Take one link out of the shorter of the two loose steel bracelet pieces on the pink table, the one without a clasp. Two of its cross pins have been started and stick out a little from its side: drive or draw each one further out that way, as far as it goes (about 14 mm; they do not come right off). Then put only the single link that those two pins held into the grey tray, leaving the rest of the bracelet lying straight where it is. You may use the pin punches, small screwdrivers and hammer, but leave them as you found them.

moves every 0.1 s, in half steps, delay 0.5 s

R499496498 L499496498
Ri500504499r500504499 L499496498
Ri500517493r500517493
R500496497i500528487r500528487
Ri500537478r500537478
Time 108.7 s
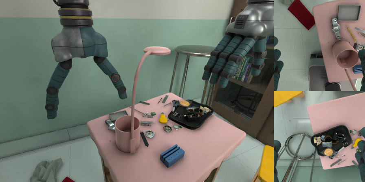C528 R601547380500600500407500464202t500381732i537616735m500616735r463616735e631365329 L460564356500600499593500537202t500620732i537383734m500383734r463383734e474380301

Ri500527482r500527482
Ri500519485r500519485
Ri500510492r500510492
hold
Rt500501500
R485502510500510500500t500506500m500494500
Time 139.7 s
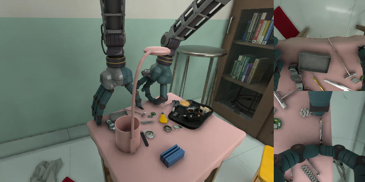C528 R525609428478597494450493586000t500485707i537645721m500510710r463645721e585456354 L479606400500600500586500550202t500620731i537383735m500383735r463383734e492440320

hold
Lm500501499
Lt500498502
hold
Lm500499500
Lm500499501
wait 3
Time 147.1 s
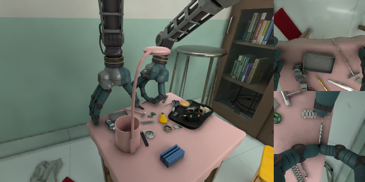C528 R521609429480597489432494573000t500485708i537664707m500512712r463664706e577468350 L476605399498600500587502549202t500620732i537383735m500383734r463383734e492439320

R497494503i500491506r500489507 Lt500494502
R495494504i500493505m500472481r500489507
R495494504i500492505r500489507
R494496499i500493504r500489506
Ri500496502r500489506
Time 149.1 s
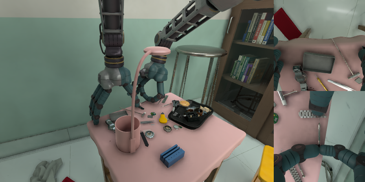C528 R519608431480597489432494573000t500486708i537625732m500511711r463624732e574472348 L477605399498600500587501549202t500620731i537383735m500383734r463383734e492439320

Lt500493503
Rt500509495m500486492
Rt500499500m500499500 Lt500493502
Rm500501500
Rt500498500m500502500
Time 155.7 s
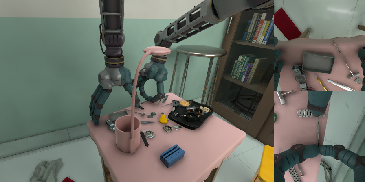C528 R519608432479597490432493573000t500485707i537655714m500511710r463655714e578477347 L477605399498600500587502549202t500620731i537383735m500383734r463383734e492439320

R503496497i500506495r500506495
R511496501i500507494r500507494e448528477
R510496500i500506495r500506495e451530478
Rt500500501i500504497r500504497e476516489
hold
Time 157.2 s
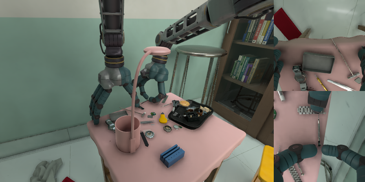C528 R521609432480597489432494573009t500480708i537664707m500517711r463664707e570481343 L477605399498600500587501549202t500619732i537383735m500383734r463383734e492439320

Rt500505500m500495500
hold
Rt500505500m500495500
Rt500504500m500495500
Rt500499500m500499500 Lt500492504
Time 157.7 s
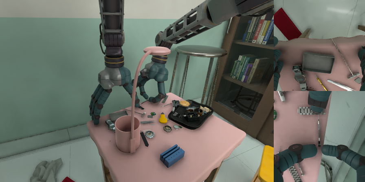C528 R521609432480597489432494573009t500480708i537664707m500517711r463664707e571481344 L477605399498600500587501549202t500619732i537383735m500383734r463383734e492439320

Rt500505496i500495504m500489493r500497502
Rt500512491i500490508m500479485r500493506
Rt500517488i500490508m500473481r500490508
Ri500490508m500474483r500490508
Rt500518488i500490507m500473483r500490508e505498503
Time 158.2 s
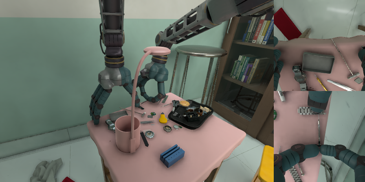C528 R521609432480597489432494573000t500485709i537664707m500513712r463664707e571481344 L477605399498600500587501549202t500620731i537383735m500383734r463383734e492439320

R499496493i500489507m500474483r500490507e516494507
R497496493t500519487i500489507r500489507
R495498491i500489507r500489507
R494498489i500489506r500489507
R491498489i500489506r500489506
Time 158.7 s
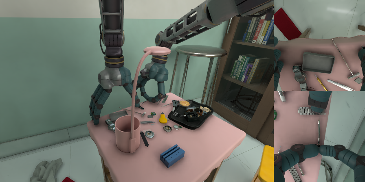C528 R521609432480597489432494573000t500484709i537652716m500511710r463653716e571481344 L477605399498600500587501549202t500620732i537383735m500383734r463383734e492439320

R491500489i500489506m500474484 Lt500492504
R490500488i500491504m500475484r500495502
R489500486r500495502
Rt500519486r500494502
hold
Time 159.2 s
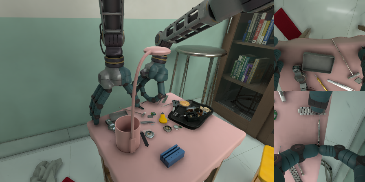C528 R521609432480597490432494573000t500484709i537635727m500510710r463636727e574479346 L477605399498600500587501549202t500619732i537383735m500383734r463383734e492439320

Lt500492503
hold
hold
R486500483
R485500481m500476486 Lt500492502
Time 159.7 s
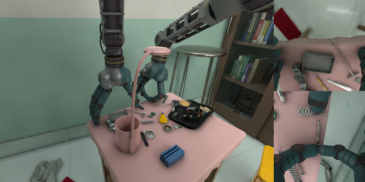C528 R520609432480597490432494573000t500484709i537624732m500510709r463626731e574479346 L477605399498600500587501549202t500619733i537383735m500383734r463383734e492439320

R486500483
Lt500492502
R495500491 Lt500492503
hold
Lt500491504
hold
R491500489t500520485
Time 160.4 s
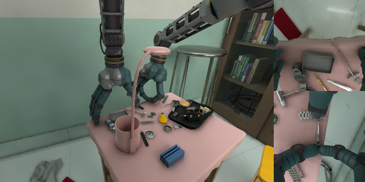C528 R519609431480597490432494573000t500484709i537624732m500510709r463624732e577477347 L477605399498600500587502549202t500620731i537383735m500383734r463383734e492439320

R489500486 Lt500491504
hold
hold
hold
R498500491m500477487
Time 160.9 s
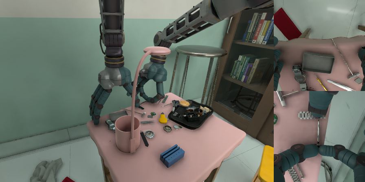C528 R519609431480597490432494573000t500484709i537624732m500510709r463624732e577477347 L477605399498600500587502549202t500620731i537383735m500383734r463383734e492439320

R502498493
R502498493
hold
hold
Lt500491504
Rt500516488m500482491
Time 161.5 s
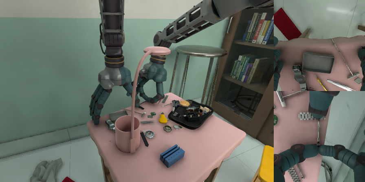C528 R519609430480597490432494573000t500484709i537624732m500510709r463624732e579476348 L477605399498600500587501549202t500619732i537383735m500383734r463383734e492439320

Rt500505496m500494497
Rt500499500m500500501
Rt500498500m500501499
Rt500497500m500502499
Rt500497500m500503499
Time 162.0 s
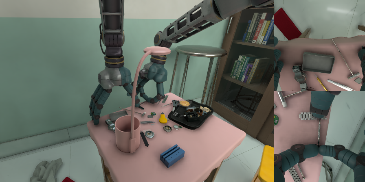C528 R519609430480597489432494573000t500484709i537624732m500510709r463624732e580476348 L477605399498600500587501549202t500620732i537383735m500383734r463383734e492439320

Rt500494500i500509496m500505500r500509496
Rt500495500i500524487m500505501r500521489
Ri500527485r500522488
Rt500499499i500526483m500502501r500521486
Ri500517488r500518487
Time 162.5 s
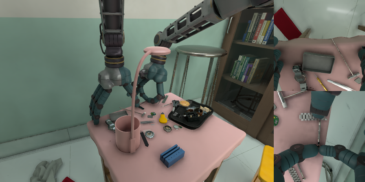C528 R519609430480597489432494573001t500483709i537624732m500512709r463624732e580476348 L477605399498600500587502549202t500620732i537383735m500383734r463383734e492439320

Rt500501500i500511491r500515489
Rt500501500i500506495r500510493
Rt500502500i500502498r500505496
Ri500504496r500502498
Rt500501500i500503497
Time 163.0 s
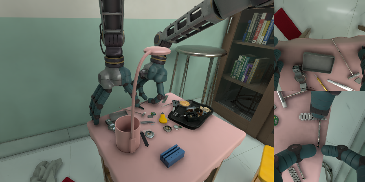C528 R519609430480597489432494573011t500478708i537655714m500517710r463650717e580476348 L477605399498600500587502549202t500620732i537383735m500383734r463383734e492439320

Ri500504496r500504496
R502498499 Lt500491503
hold
hold
hold
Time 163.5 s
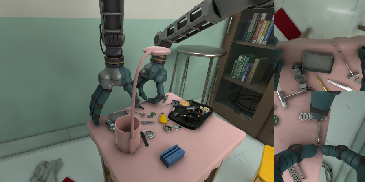C528 R519609430480597489432494573009t500480708i537661710m500517710r463661710e580476348 L477605399498600500587502549202t500620732i537383735m500383734r463383734e492439320

R498498491
R494498489
R495496491
R498496494
hold
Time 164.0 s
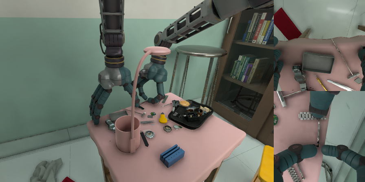C528 R519609430479597489432494573009t500480708i537661710m500517710r463661710e579476348 L477605399498600500587501549202t500620732i537383735m500383734r463383734e492439320

Lt500491504
Rt500502500i500503497m500498500r500504497
Rt500505500m500496500
hold
Rt500504500m500496500
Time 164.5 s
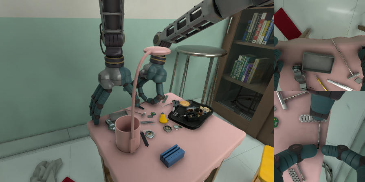C528 R518609429480597489432494573009t500480708i537661710m500517710r463661710e580475348 L477605399498600500587501549202t500620732i537383735m500383734r463383734e492439320

Rt500504500m500496500
Rt500504500m500496500
Rt500501499i500504496m500497498r500499501
Rt500501498i500502498m500496497r500495505
Rt500504497i500500499m500493496r500492507
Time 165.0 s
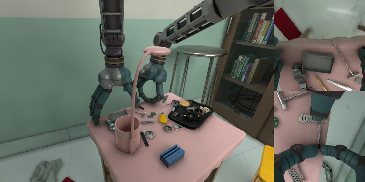C528 R518609429480597489432494573001t500484708i537659711m500514710r463664707e580475348 L477605399498600500587501549202t500620732i537383735m500383734r463383734e492439320

Ri500499500
Ri500501499m500492497
Rt500505497i500503497m500492496r500496503
Rt500506497i500504497m500491495r500495503
Rr500495504
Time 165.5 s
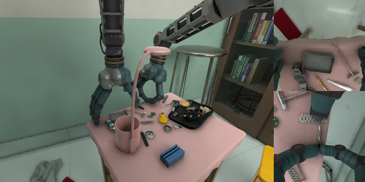C528 R518609429480597489432494573000t500485708i537658712m500512710r463662709e580475348 L477605399498600500587501549202t500620732i537383735m500383734r463383734e492439320

R506496501i500504497m500490494r500495504
R508496504
R512494508t500507496i500499500m500488493r500497502 Lt500492503
R511494507
R511496507t500508495i500499501m500487492r500498501
R515496506i500493505r500497502
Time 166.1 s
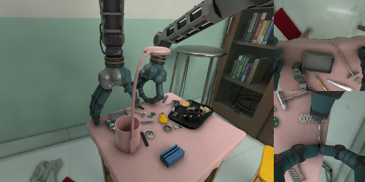C528 R518609429480597489432494573000t500485708i537653716m500511711r463652717e580475348 L477605399498600500587501549202t500620732i537383735m500383734r463383734e492439320

R514494499t500509495i500493505m500486492r500496502
R511496488i500498502r500495503
R507496487i500506496m500488493r500494503
Rt500508496m500487493r500495503
Rt500509495m500486492r500497502
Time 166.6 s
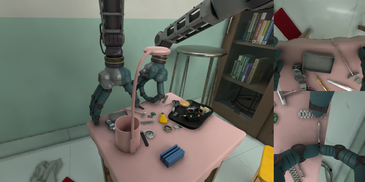C528 R520609431479597489432494573000t500486708i537654715m500511711r463647720e576478346 L477605399498600500587502549202t500620732i537383735m500383734r463383734e492439320

Rm500485492 Lt500491504
Rt500510495i500501499m500485491
Rt500508495i500497502m500487492r500492504
R498496501t500506496i500499500m500489493r500495502
R497498505t500499498i500507495m500498497r500509494
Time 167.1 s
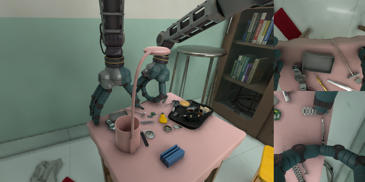C528 R522609431480597490432494573000t500487707i537648720m500509709r463640724e583475349 L477605399498600500587502549202t500620732i537383735m500383734r463383734e492439320

R495498504t500492500i500514489m500507500r500526483
R496498501t500490501m500511501r500526483e443530474
R499498498i500508493r500518486e451524478
R498498494t500496501i500507494m500505501e465518482
R495496494t500499501e487506493
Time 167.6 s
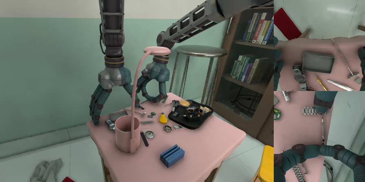C528 R522609431479597489432494573000t500487707i537643723m500509709r463634727e581476348 L477605399498600500587502549202t500620732i537383735m500383734r463383734e492439320

R491498489t500501500m500499500e512494503 Lt500491503
R489498486e529486510
R487496484i500507495e532482515
R492496486t500501501e525486508
Ri500506495
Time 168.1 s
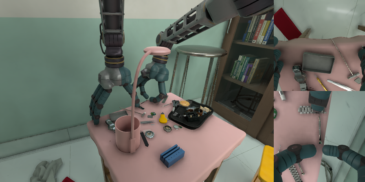C528 R521609433479597489432493573014t500478707i537650718m500520710r463663708e570482343 L477605399498600500587501549202t500620732i537383735m500383734r463383734e492439320

R501496494t500501501i500508493m500499500
hold
hold
Rt500504500i500502498m500496500
Rt500504500
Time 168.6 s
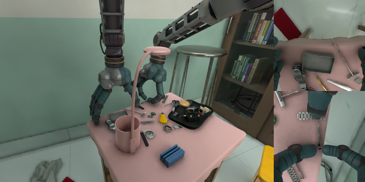C528 R518609431480597490432494573012t500479707i537656714m500519710r463664706e576477347 L477605399498600500587502549202t500620732i537383735m500383734r463383734e492439320

Rt500504500m500496500
Rt500504500m500496500 Lt500490504
Rm500496500
Rt500504500m500496500
Rt500501499i500499501m500496498r500499501
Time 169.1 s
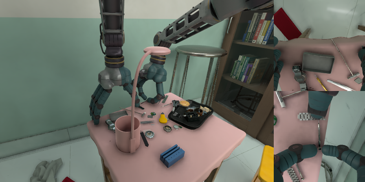C528 R518609430480597489432494573009t500481708i537664707m500517710r463664706e577477347 L477605399498600500587501549202t500620732i537383735m500383734r463383734e492439320

Rt500508494i500492506m500486491r500494506
Rt500514490i500490508m500476484r500490508
Rt500516489i500490508m500474482r500490508
Rt500517489i500490508m500473482r500490508
R503496497i500490507r500490507
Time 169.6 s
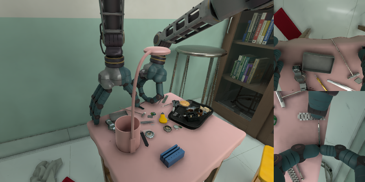C528 R518609430480597489432494573000t500485708i537664707m500512711r463664706e577477347 L477605399498600500587501549202t500620732i537383735m500383734r463383734e492439320

R506494501i500489507r500489507
R509494505i500489507r500489507 Lt500490505
R513492507i500489506r500489507
R515492503i500489506r500489506 Lt500489505
R512494493t500515490i500489506m500474483r500489506 Lt500489504
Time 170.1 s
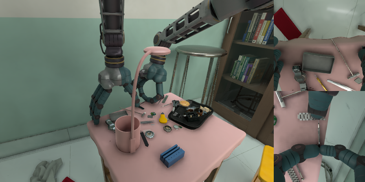C528 R518609430480597489432494573000t500486707i537652716m500512710r463653716e577477347 L477605399498600500587501549202t500620732i537383735m500383734r463383734e492439320

R512496486t500512492i500489506m500479487r500489506
Rt500509494i500489505m500484490r500489505 Lt500491503
Rt500510494i500491504m500483490r500493503 L493532482
R499494496i500495502
Rt500507495m500487492r500498500 L493532482
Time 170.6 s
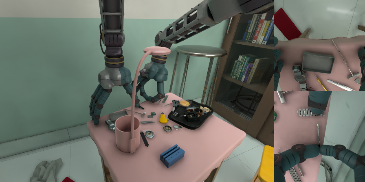C528 R520609432479597489432494573000t500486708i537635727m500512710r463636727e573480345 L477605399498600500587501549202t500619733i537383735m500383734r463383734e492439320

Ri500501499r500499500
Ri500502499r500501499 L495526484
Ri500503499 L497514487t500491503
R497498497 L500502490
L501492492
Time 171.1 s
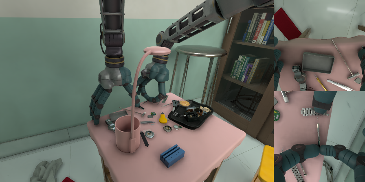C528 R521609431480597489432494573000t500486708i537621734m500512711r463622733e581475349 L477605399498600500587502549202t500620732i537383735m500383734r463383734e492439320

L502486493t500493503
L502478496
Ri500501500r500501500 L504478499t500496502
L503484497495500509500t500502499
L502496493t500506497
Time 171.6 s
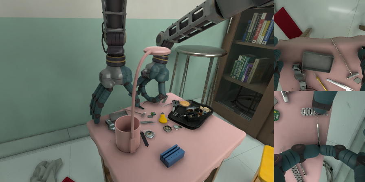C528 R521609431480597489432494573000t500486708i537623733m500512711r463622733e581476348 L477604399496600498587504550202t500618732i537383735m500383734r463383734e494439320

R501494494 L501510492t500507497
L495518491
L494524489
L494530489
L497536487
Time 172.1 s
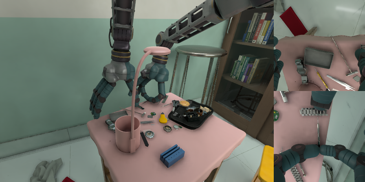C528 R521609431480597489432494573000t500486708i537625733m500512711r463624732e581476348 L478600399489599493586513550201t500613735i537383735m500383734r463383734e501439321

L496540485
R499496496 L496544483
L497544484
hold
Lt500497502
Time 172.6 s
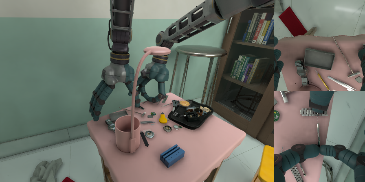C528 R521609431480597489432494573000t500486708i537625733m500512711r463624732e580476348 L477602398491599495586510549202t500620732i537383735m500383734r463383735e499439321

Lt500496502
R502496496 Lt500494503
L499532483
Lt500493503
Lt500492503
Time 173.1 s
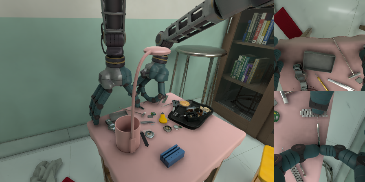C528 R521609431480597489432494573000t500486708i537625733m500512711r463624732e580476348 L477605398497600500587503550202t500623730i537383735m500383734r463383735e493439320

Lt500492504
R500498497 Lt500492504
R500500497 Lt500491504
R498500494 Lt500491504
Lt500490504
R499498493
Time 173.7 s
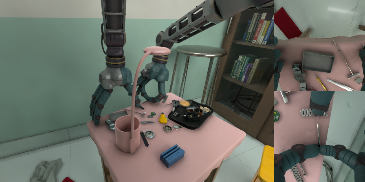C528 R521609431480597489432494573000t500486708i537625733m500512711r463624732e580476348 L477605398497600500587503550202t500622730i537383735m500383734r463383735e493438320

R498496491 Lt500490504
Lt500490504
Rt500508495m500486491 Lt500490504
Rt500510494m500483489r500501500 Lt500489504
Rt500512493m500480488
